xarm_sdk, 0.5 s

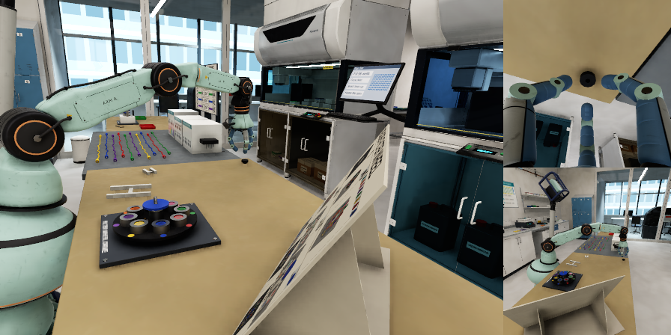R 683 73 68, 10 1 -100, 39 92 5, 44, tips 0 -31 146, 26 15 146, -25 15 146. Base. Camera -86 -878 328, 63 73 -27, 76 -65 4
arm.set_servo_cartesian([683.0, 72.8, 67.7, 177.2, 4.7, 156.9])
arm.set_gripper_position(263)
arm.move_thumb(0.0, -30.6, 146.3)
arm.move_index(26.3, 14.6, 146.1)
arm.move_middle(-25.5, 14.7, 146.3)
base.move(0.0, 0.0, 0.0)

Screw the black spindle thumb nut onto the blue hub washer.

arm.set_servo_cartesian([687.6, 75.5, 66.1, 177.0, 5.0, 156.8])
arm.set_gripper_position(264)
arm.move_index(26.6, 14.7, 146.2)
arm.move_middle(-25.8, 14.8, 146.4)
